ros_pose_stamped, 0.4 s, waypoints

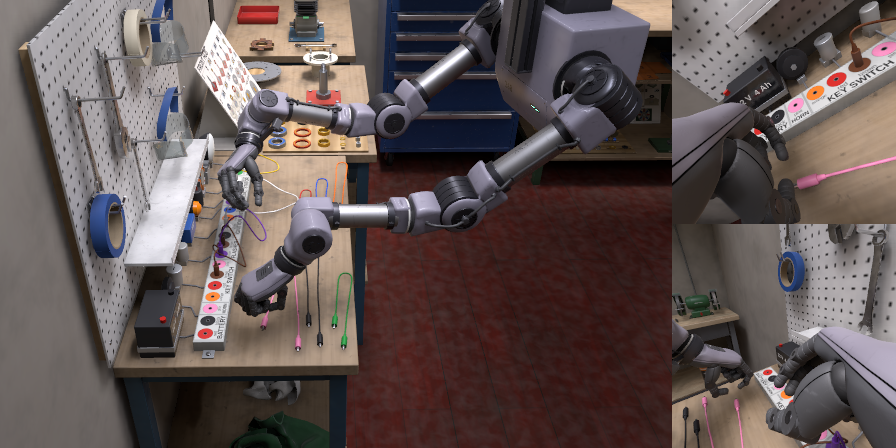R 692 -40 178, -18 68 -71, 87 44 21, 23, tips 15 28 124, 22 66 125, 5 65 125, -11 40 66, -27 38 59. L 711 177 45, -1 0 -100, -99 11 1, 10, tips 15 -29 108, 22 -64 110, 5 -43 74, -11 -40 66, -27 -37 59. Base. Camera 849 1264 1000, -22 -80 -56, -97 26 0
right_pose: {position: {x: 0.6916, y: -0.0401, z: 0.1776}, orientation: {x: -0.451, y: -0.807, z: -0.276, w: 0.264}}
right_gripper: {position: 0.0226}
right_thumb: {thumb_x: 0.0152, thumb_y: 0.0280, thumb_z: 0.1240}
right_index: {index_x: 0.0221, index_y: 0.0658, index_z: 0.1252}
right_middle: {middle_x: 0.0050, middle_y: 0.0654, middle_z: 0.1253}
right_ring: {ring_x: -0.0113, ring_y: 0.0400, ring_z: 0.0661}
right_little: {little_x: -0.0271, little_y: 0.0377, little_z: 0.0591}
left_pose: {position: {x: 0.7110, y: 0.1768, z: 0.0450}, orientation: {x: 0.667, y: -0.745, z: -0.003, w: 0.001}}
left_gripper: {position: 0.0098}
left_thumb: {thumb_x: 0.0151, thumb_y: -0.0287, thumb_z: 0.1083}
left_index: {index_x: 0.0224, index_y: -0.0637, index_z: 0.1096}
left_middle: {middle_x: 0.0050, middle_y: -0.0433, middle_z: 0.0739}
left_ring: {ring_x: -0.0113, ring_y: -0.0404, ring_z: 0.0663}
left_little: {little_x: -0.0270, little_y: -0.0374, little_z: 0.0592}
base: {forward: 0.0000, left: 0.0000, turn_left: 0.000}

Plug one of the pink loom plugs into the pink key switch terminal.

right_pose: {position: {x: 0.6918, y: -0.0400, z: 0.1778}, orientation: {x: -0.450, y: -0.807, z: -0.276, w: 0.264}}
right_gripper: {position: 0.0225}
right_thumb: {thumb_x: 0.0153, thumb_y: 0.0281, thumb_z: 0.1240}
right_index: {index_x: 0.0223, index_y: 0.0658, index_z: 0.1252}
right_middle: {middle_x: 0.0050, middle_y: 0.0652, middle_z: 0.1252}
right_ring: {ring_x: -0.0115, ring_y: 0.0398, ring_z: 0.0656}
right_little: {little_x: -0.0273, little_y: 0.0377, little_z: 0.0592}
left_pose: {position: {x: 0.7123, y: 0.1771, z: -0.0027}, orientation: {x: 0.665, y: -0.747, z: -0.001, w: 0.000}}
left_gripper: {position: 0.0100}
left_thumb: {thumb_x: 0.0151, thumb_y: -0.0281, thumb_z: 0.1084}
left_index: {index_x: 0.0227, index_y: -0.0637, index_z: 0.1096}
left_middle: {middle_x: 0.0050, middle_y: -0.0433, middle_z: 0.0740}
left_ring: {ring_x: -0.0114, ring_y: -0.0404, ring_z: 0.0659}
left_little: {little_x: -0.0275, little_y: -0.0373, little_z: 0.0587}
base: {forward: -0.0001, left: 0.0000, turn_left: 0.000}
